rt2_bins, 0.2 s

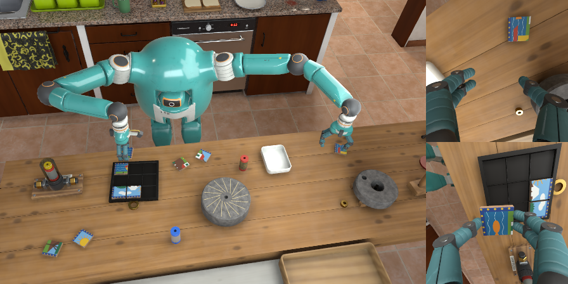R 412 -206 126, -1 -1 -100, 100 -8 0, 52, tips 0 -34 146, 12 35 147, -12 35 147. L 419 690 120, -1 1 -100, 42 91 0, 76, tips 0 47 145, 12 -46 147, -12 -46 147. Base. Camera 1392 18 1338, -64 9 -76, 9 100 4

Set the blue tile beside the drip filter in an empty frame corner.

0 128 128 128 128 128 128 180 128 128 128 128 128 128 128 128 128 128 128 128 128 128 128 101 128 128 128 128 128 128 128 128 128 125 150 136
